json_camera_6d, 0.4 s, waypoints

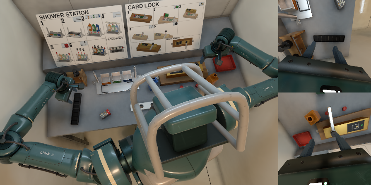R 374 -171 1016, 1 33 94, -99 12 -3, 70. L -345 18 979, 0 34 94, -23 92 -33, 58. Base. Camera 1089, 0 -35 -94
{"right": {"position": [0.374, -0.171, 1.016], "rotation": [0.120, 0.935, -0.334, -0.993, 0.118, -0.028], "gripper": 0.070}, "left": {"position": [-0.345, 0.018, 0.979], "rotation": [0.972, 0.218, -0.081, -0.233, 0.916, -0.327], "gripper": 0.058}, "base": [0.000, 0.000, 0.000]}

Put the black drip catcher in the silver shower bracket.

{"right": {"position": [0.382, -0.160, 1.017], "rotation": [-0.574, 0.774, -0.268, -0.819, -0.536, 0.205], "gripper": 0.070}, "left": {"position": [-0.362, 0.058, 1.049], "rotation": [0.998, 0.057, -0.024, -0.062, 0.939, -0.338], "gripper": 0.058}, "base": [0.000, 0.000, 0.000]}
